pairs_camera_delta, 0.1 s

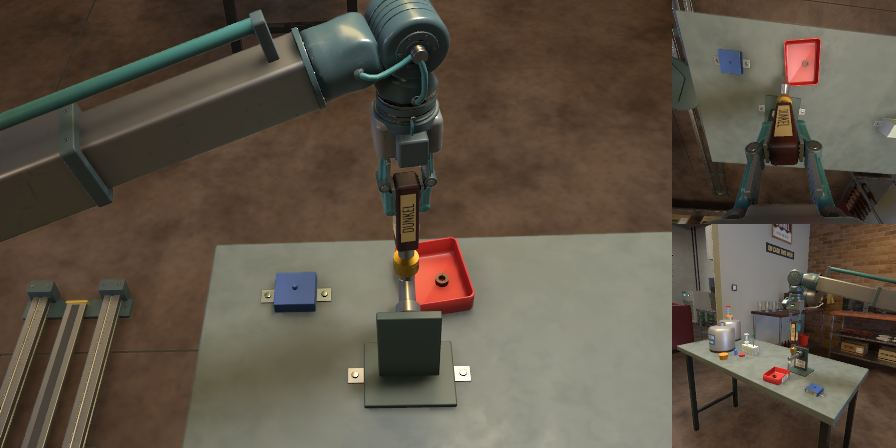R 83 -31 940, 6 69 72, 99 -13 3, 27. Base. Camera 919, -7 -69 -72

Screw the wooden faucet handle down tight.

position x=+0 y=+0 z=+0 rotation rx=+0.8 ry=+8.0 rz=+8.4 grip=-27 | base forward=+0 left=+0 turn_left=+0.0
